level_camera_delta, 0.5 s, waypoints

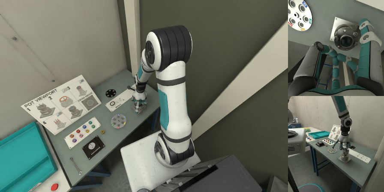R -35 745 494, -7 100 -1, 99 7 12, 5, tips 0 -10 133, 90 -29 145, 7 8 132, -7 9 133, -89 -29 146. Camera 885, 0 80 60, 100 0 0

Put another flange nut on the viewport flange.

R494514512500500500495t500507495i501500500m496496496r505494495l500500500
